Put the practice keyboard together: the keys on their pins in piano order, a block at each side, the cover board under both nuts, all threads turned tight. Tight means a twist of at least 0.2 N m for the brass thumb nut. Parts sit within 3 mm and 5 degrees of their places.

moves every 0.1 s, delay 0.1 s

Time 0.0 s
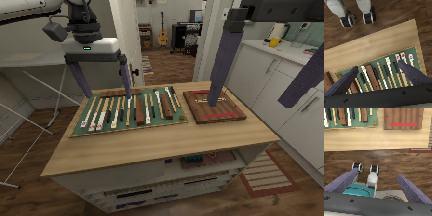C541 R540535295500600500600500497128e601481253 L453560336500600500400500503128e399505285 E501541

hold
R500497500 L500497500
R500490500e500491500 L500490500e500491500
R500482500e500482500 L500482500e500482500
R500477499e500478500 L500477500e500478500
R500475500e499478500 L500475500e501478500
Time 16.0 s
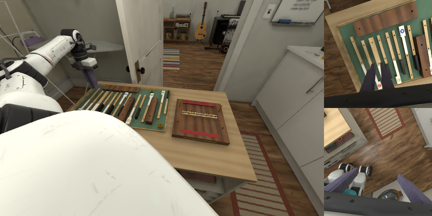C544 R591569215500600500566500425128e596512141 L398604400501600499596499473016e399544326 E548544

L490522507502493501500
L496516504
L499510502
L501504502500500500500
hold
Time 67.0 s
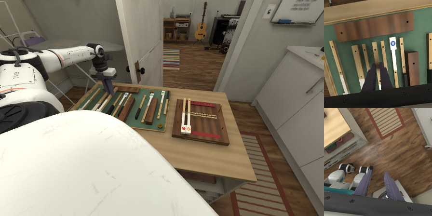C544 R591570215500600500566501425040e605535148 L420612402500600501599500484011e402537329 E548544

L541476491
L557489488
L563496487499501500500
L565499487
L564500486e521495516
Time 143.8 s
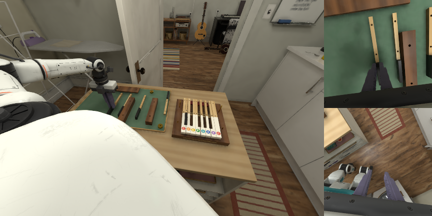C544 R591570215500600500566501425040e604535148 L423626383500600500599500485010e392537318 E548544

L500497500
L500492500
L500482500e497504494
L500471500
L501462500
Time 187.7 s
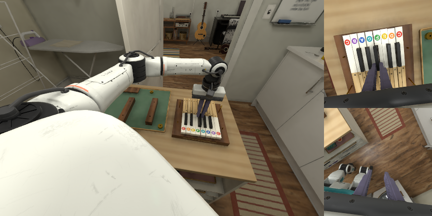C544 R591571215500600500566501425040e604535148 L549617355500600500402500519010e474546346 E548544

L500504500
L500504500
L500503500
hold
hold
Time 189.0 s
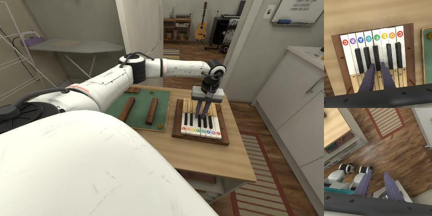C544 R591571215500600500566501425040e604535148 L549619355500600500402500519020e474547346 E548544

hold
hold
L500497500
L500493500
L500486500
L500478500
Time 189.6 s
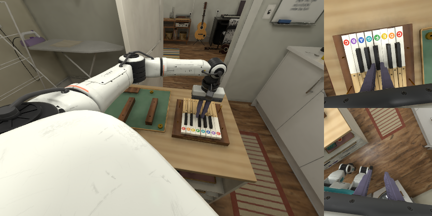C544 R591571215500600500566501425040e604535148 L549616355500600500402500519015e474545346 E548544

L500475500
L500477500
L500484500
L500490500
L500495500
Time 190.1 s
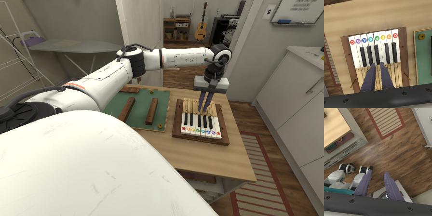C544 R591571215500600500566501425040e604535148 L549605355500600500402500519015e474541347 E548544

hold
hold
hold
L495500501500499500529
L488500502
L476500503e475497505
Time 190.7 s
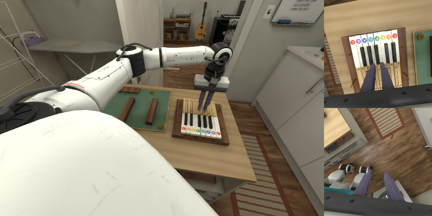C544 R591571215500600500566501425040e604535148 L548605356500600500402500518015e473541347 E548544

L465500505
L454499508
L445500509
L440500509
L439500509499499501500
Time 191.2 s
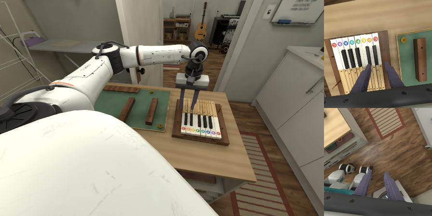C544 R591571215499600500566501425040e604535148 L527604359501600501402500518044e452540349 E548544

L439500509
L439500509
L438500509500499500500
L439500509
L439500510
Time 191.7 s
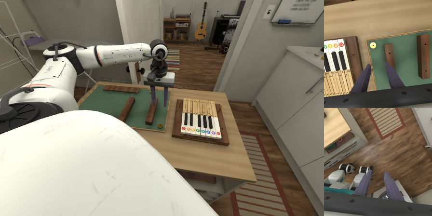C544 R591571215499600500566501425040e604535148 L493604364501600501401501516044e421538341 E548544

L439500510
L439501509499499501500
L441502509e468495471
L447509508500499501500e476498475
L457517507e482500480
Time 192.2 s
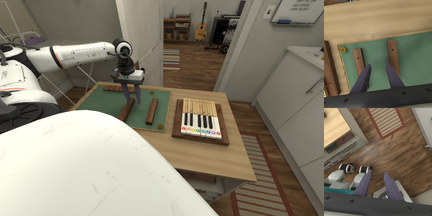C544 R591571215500600500566501425040e604535148 L456605370501600500401501515044e396534322 E548544

L473522505e491499489
L487522503
L496517501
L499510500
L500504500
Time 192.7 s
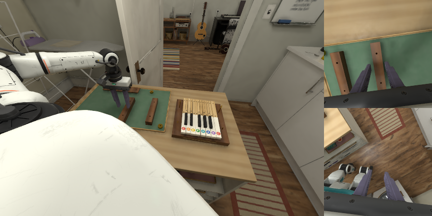C544 R591571215500600500566501425040e604535148 L446616372500600500401500515044e394534320 E548544

L500501500
hold
hold
L500506500
L500512500
L500515500
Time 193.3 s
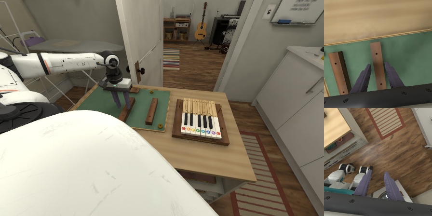C544 R591571215500600500566501425040e604535148 L446617372500600500401500515044e394534320 E548544

L500515500
L500512500
L501507500
L500504500
hold
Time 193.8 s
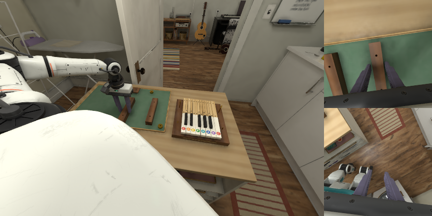C544 R591571215500600500566501425040e604535148 L446624372500600500401500515044e395534321 E548544

hold
hold
L500499500500500500460
L500500500500500500460
L500500500500500500460
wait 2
L500500500500500500490
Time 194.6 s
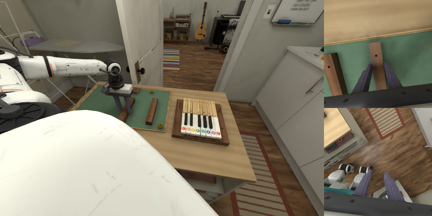C544 R591571215500600500566501425040e604535148 L446624372500600500401500515035e395534322 E548544

L500497500500500500490
L500491500500500500490
L501480500
L501468500
L502459499
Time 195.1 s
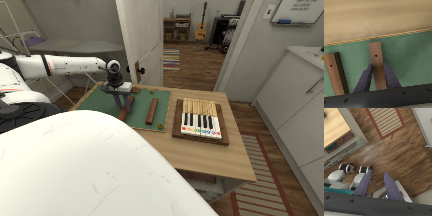C544 R591571215500600500566501425040e604535148 L446620372500600500401500515035e394534321 E548544

L505455499
L517461497
L534474495
L546487493500501500500
L552496492
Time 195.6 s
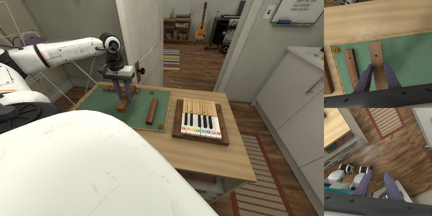C544 R591571215500600500566500425040e605535148 L454600371500600500401500515035e396534323 E548544

L553499491500501500500
L553500492
L553500492500501500500
L553500491500501499500e538503524
L553499491500501499500e539501521
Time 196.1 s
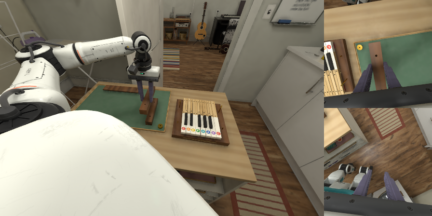C544 R591571215500600500566500425040e604535148 L483599366499600500401499517035e414537338 E548544

L553499492e542502519
L552500492500501499500e544502516
L551500492
L543503493
L532509495501501500500
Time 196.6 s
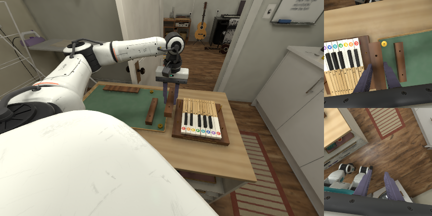C544 R591570215500600500566500425040e604535148 L515599361500600499402500518035e443538348 E548544

L519512497
L508510498
L502506500500500499500
hold
L499500500
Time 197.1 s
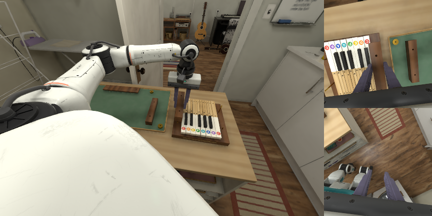C544 R591570215500600500566501425040e604535148 L522603359500600500402500519035e448540349 E548544

hold
hold
L500501500
L500503500
L500504500
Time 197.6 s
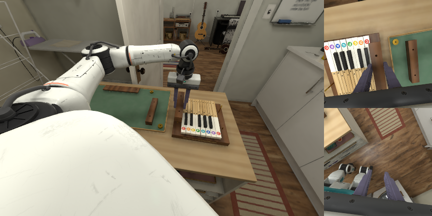C544 R591571215500600500566501425040e604535148 L522604359500600500402500519035e447540349 E548544

L500504500
L500505500
L500505500
L500505500
L500505500
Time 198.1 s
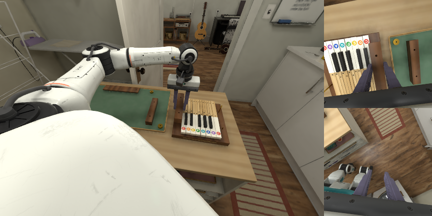C544 R591571215500600500566501425040e604535148 L522607359500600500402500519035e447541349 E548544

L500505500
L500505500
L500505500
L500505500
L500505500
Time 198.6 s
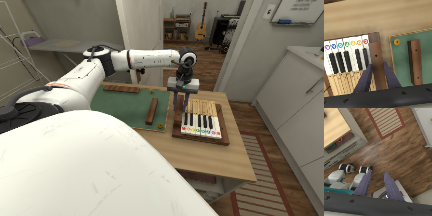C544 R591571215500600500566501425040e604535148 L522610359500600500402500519035e447542349 E548544

L500505500
L500505500
L500505500
L500505500
L500504500
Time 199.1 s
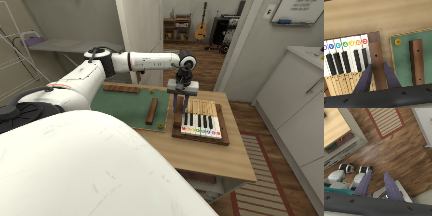C544 R591571215500600500566501425040e604535148 L522613359500600500402500519035e447543349 E548544

L500504500
L500505499
L500505499
L500505500
L500505500
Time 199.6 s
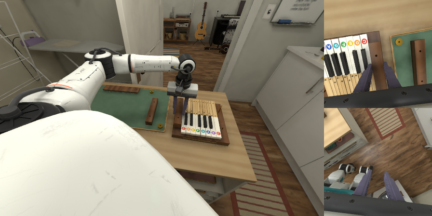C544 R591571215500600500566501425040e604535148 L522616359500600500402500519035e447544348 E548544

L500505500
L500505500
L500504500
L500503500
hold
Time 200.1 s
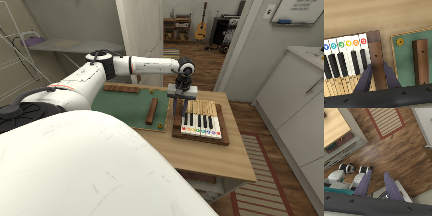C544 R591571215500600500566501425040e604535148 L522618359500600500402500519035e447545348 E548544

hold
L500502500500500500510
L500502500500500500509
hold
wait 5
L499497500
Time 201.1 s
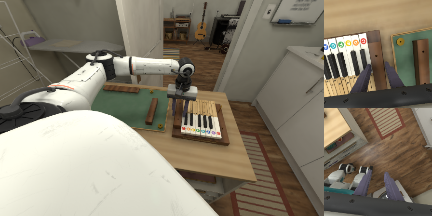C544 R591571215500600500566501425040e604535148 L522619359500600500402500519044e448545348 E548544

L499492500
L500484500
L499474500
L490470503
L475475507500499500500
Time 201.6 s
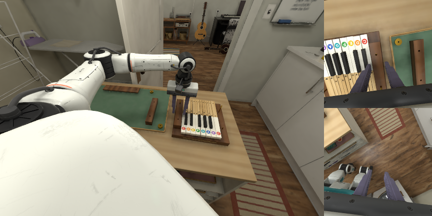C544 R591570215500600500566501425040e604535148 L521612359500600500402500519044e447543349 E548544

L463484510
L456493512500499500500
L454500512
L453502513499499501500
L457506512499498501500
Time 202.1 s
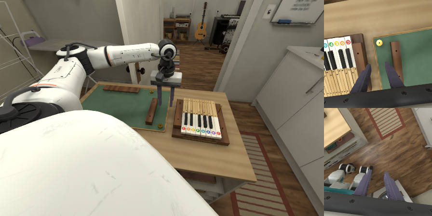C544 R591570215500600500566501425040e604535148 L501604365501600501402501517044e428540345 E548544

L463515510
L474521507
L486523504
L495519501
L498512500
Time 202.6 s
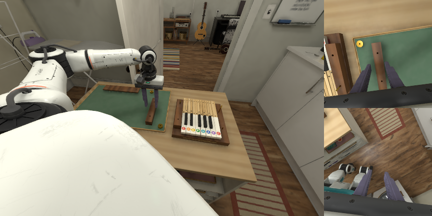C544 R591570215500600500566501425040e605535148 L485613370500600500401500516044e416539339 E548544

L500506500
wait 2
L500500500
hold
L500503500
L500509501
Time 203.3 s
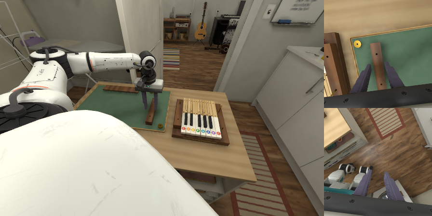C544 R591570215500600500566501425040e604535148 L484616370500600500401500516044e416540339 E548544

L500513501
L499515501
L500514500
L500510500
L500506500
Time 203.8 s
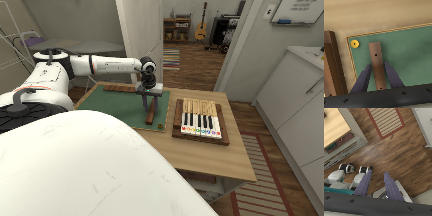C544 R591570215500600500566501425040e604535148 L484623370500600500401500516044e417541339 E548544

hold
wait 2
L500499500500500500460
L500500500500500500460
L500500500500500500460
L500500500500500500460
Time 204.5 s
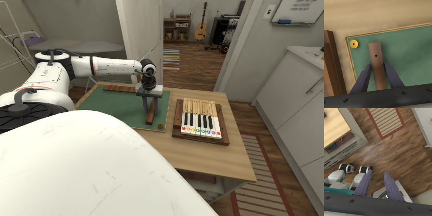C544 R591571215500600500566501425040e604535148 L484624370500600500401500516035e417541340 E548544

hold
hold
L500497500
L500492500
L500482500
L500471500
